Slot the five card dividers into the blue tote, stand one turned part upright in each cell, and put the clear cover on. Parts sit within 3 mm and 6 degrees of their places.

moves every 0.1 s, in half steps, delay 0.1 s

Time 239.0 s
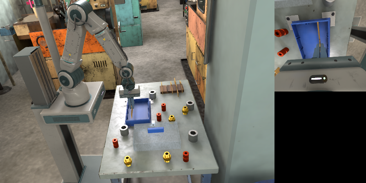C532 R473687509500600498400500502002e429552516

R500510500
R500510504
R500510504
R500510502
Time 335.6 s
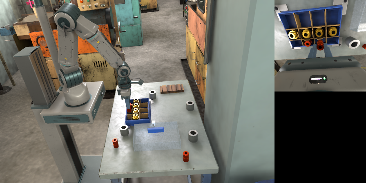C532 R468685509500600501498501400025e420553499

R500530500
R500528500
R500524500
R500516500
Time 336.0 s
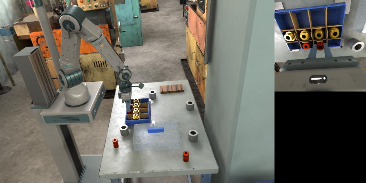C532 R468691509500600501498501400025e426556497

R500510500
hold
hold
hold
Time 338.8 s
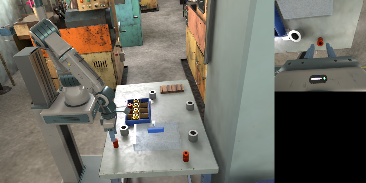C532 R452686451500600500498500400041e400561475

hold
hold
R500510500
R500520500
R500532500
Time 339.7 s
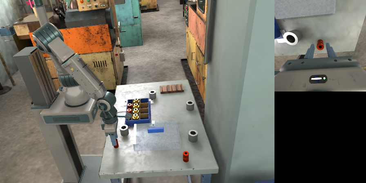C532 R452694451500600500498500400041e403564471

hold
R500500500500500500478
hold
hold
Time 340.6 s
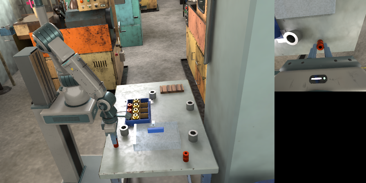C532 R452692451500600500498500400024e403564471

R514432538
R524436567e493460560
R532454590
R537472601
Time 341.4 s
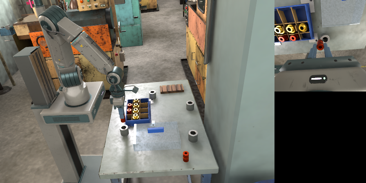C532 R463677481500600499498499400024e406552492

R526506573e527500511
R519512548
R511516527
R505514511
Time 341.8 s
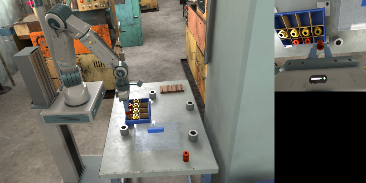C532 R467679495500600500498500400024e411551496

R502508504
R500502500
hold
hold
R500504498
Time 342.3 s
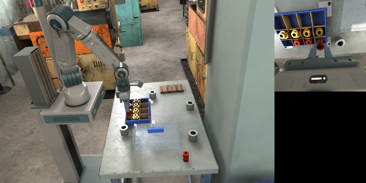C532 R468680496500600500498500400024e413552495

R500510498
R500518500
R498522500
R500522500
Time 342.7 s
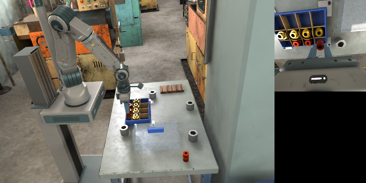C532 R468683496500600500498500400024e415553494

R500522500
R500526500
R500530500
R500528500
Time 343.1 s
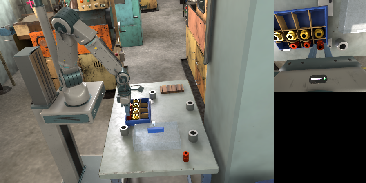C532 R468688495500600500498500400024e419555492

R498524502
R498516500
R500510500
hold
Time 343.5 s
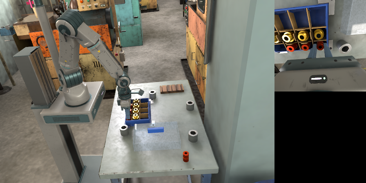C532 R468692495500600500498500400024e423558490

R500502500
hold
hold
R500500500500500500510
R500500500500500500506
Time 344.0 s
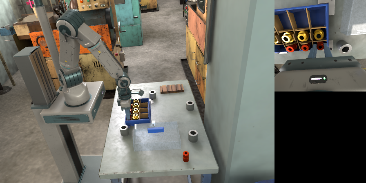C532 R468693496500600500498500400024e423558490

hold
hold
R500488500
R500468500
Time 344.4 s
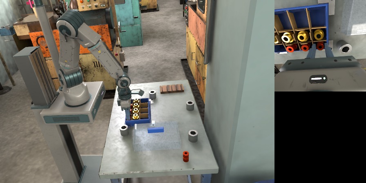C532 R468693496500600500498500400030e423558490

R507450491
R521438474
R542446451
R563462429e494518461
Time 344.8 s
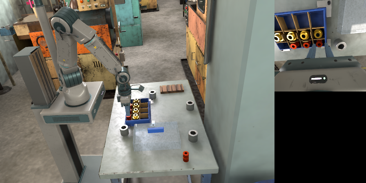C532 R470682492500600500498500400030e416554492

R574484414500500500510e515538441
R577494408e528546437
R577500408
R577502408
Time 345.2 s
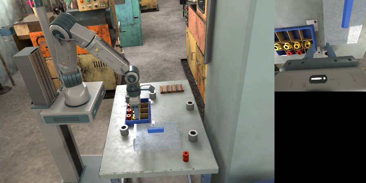C532 R483679478500600500498500400040e418560483

R579504409
R579502409
R579500411
R577500410
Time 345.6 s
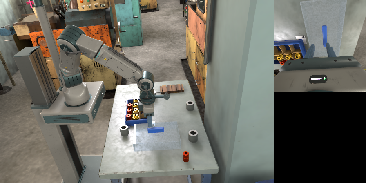C532 R499679460500600500498500400040e427572472

R577500410
R577502408e554584466
R581502409
R581506409
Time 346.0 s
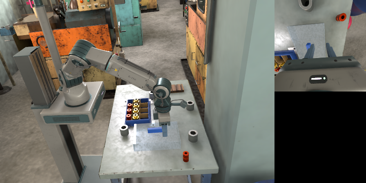C532 R515679442500600500498500400040e437586465

R572512416
R560522431
R544528451
R528530471
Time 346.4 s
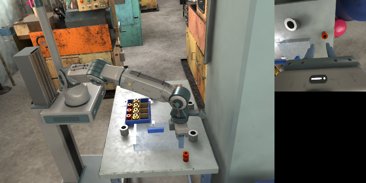C532 R529682425500600501498501400040e451607463

R512522487
R503512494
R502504498
hold
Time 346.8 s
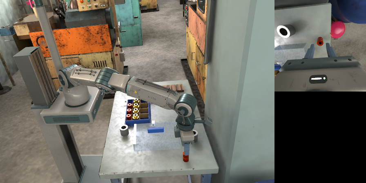C532 R532686421500600500498500400040e456617465

hold
hold
R500508502
R502520502
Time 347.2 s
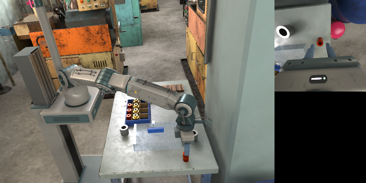C532 R533687421501600500498500400040e457617465

R500532500
R500536500
R500528500
R500514500
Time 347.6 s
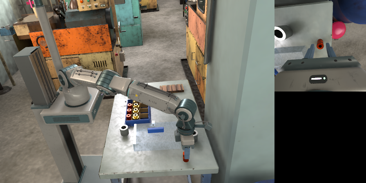C532 R533693421500600500498500400040e457619464

hold
hold
R500500500500500500478
hold
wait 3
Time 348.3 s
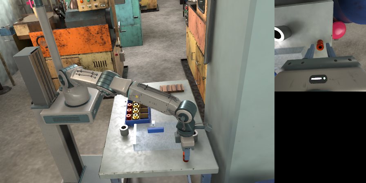C532 R533694421500600500498500400040e457620464

hold
hold
hold
R500492500
R500478500500500500495
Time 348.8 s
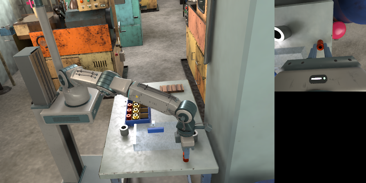C532 R533694421500600500498500400023e457620464

R498450504
R495420511
R485402528
R472406551e450396500
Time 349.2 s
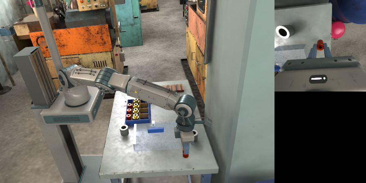C532 R532682422501600500498500400023e454610465

R457428574
R449460593
R442486604
R441502608
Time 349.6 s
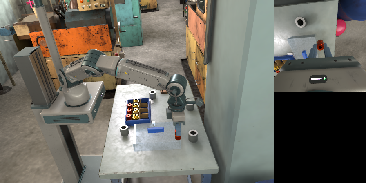C532 R525670435501600499498499400023e444592466

R439506606
R441508606e456436531
R441506608e460442534
R441506606
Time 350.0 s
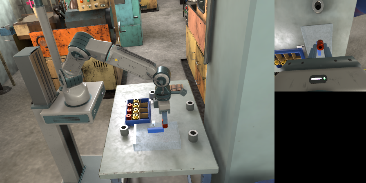C532 R513671456501600499498499400023e434576472

R441504606
R441504606
R441506606
R441506606
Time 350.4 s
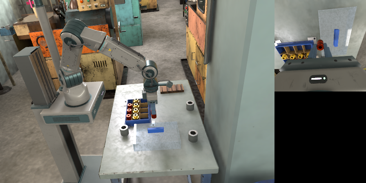C532 R501672478501600499498499400023e427565482

R443506606e478462550
R441504606
R442506604
R441504606
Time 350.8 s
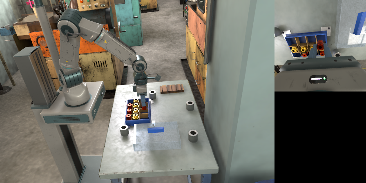C532 R489674499501600499498499400023e423557493

R443506606
R441506606
R446510596
R452514585e500490534
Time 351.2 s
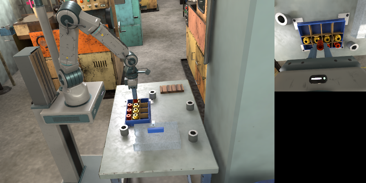C532 R477675520501600499498499400023e420551505

R464520564e510498517
R477522540e517504508
R490518521e518506504
R497512510e512504501
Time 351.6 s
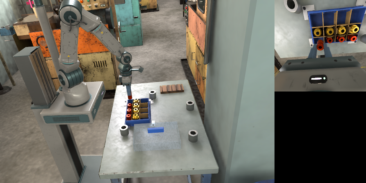C532 R469679533500600499498499400023e421550511

hold
hold
hold
R500506498
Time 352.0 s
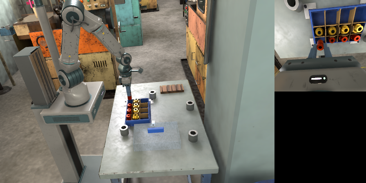C532 R469680535500600500498500400023e423550511

R500512498
R500518498
R500520500
R500522500
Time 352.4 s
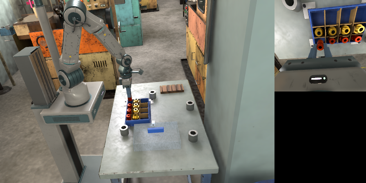C532 R469683534500600500498500400023e425551510

R500524500
R500526500
R500530500
R500528500
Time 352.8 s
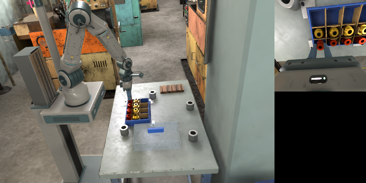C532 R469688535500600500498500400023e430553510

R500524500
R500516500
R500510500
hold
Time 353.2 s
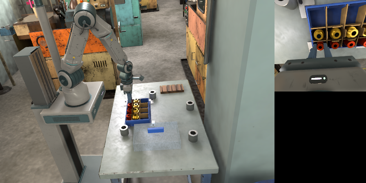C532 R469692535500600500498500400023e435556511

hold
hold
R500500500500500500510
R500500500502500500506
hold
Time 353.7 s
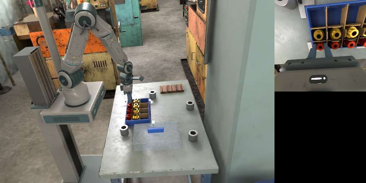C532 R469693535500600500498500400033e435556511

hold
R500490500
R500472500
R498460486
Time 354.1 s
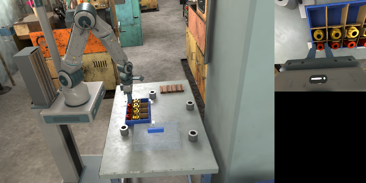C532 R469692535500600501498501400029e435556510

R496460465500498500500
R494470435500492500500
R491482408500486500500
R486490392500482500530e454500448
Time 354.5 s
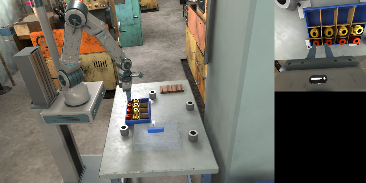C532 R468684526500600501501501400029e423552505

R487494386500480500500e456504445
R487496384498480500500e458508445
R487496384498480500500
R487496386498480500500
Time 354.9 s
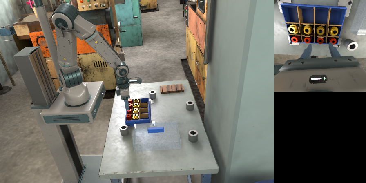C532 R466683506500600501513501401059e416552496

R487498386500480500500
R488502396500482500500
R488508412500484500500
R492514435498488500500
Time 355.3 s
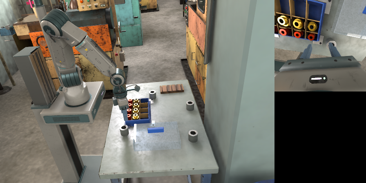C532 R464683483500600501526501403059e408556486

R495518459
R498516480498498502500
R501510492
hold
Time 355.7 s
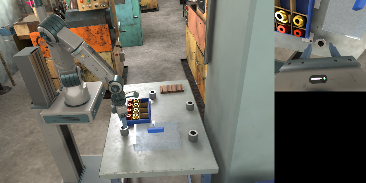C532 R462686473500600500531500405059e407559480

hold
R500500502
hold
hold
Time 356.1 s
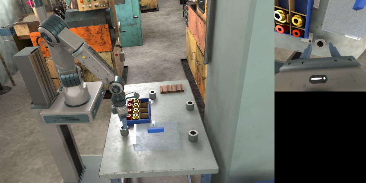C532 R463687473500600500532500405059e408559479

R500510500
R500520502e506512485
R500530502e512518479
R498534500e518518482
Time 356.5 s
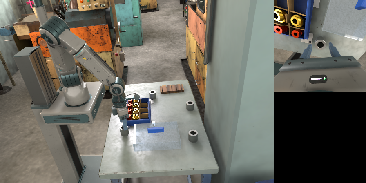C532 R463689473500600500532500405059e409560478

R500528500
R500516500
hold
hold
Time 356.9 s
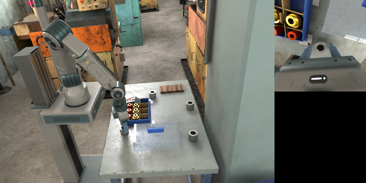C532 R462694473500600500531500405059e412563476

hold
R500500500500500500478
hold
hold
hold
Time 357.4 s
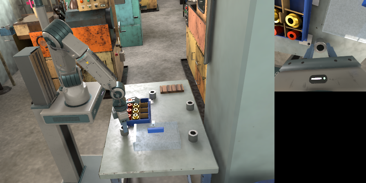C532 R462694473500600500532500405044e412563476

R500492500
R500478500500500500492
R505452505500494498500
R515422512500486498500
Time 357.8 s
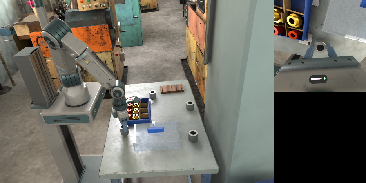C532 R462692473500600500532500405044e411562476

R531412526500480500500
R555424545500476500500
R576454559500474500500
R587482568500472500500e554518490
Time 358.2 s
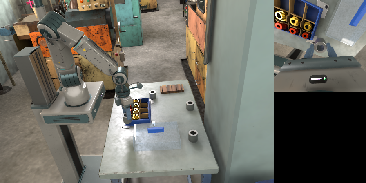C532 R472676481500600500547500412044e408557484

R585504566500474500500e567528482
R574512559500476500500
R555516545500482500500
R535514530500490498500
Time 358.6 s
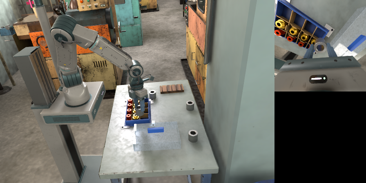C532 R486677493500600500560500420044e418561482

R518512514500496498500
R507506505
R502502502
hold
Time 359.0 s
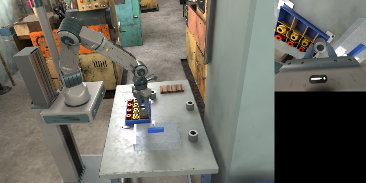C532 R490680496500600500562500422044e424564481

hold
hold
R500502498
R498508498
R498516500
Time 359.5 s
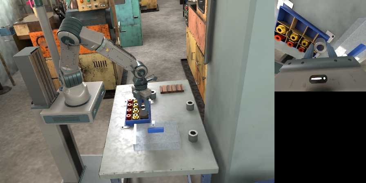C532 R490681495500600500562500422044e424564481

R498520502
R500520502
R500520500
R500522500
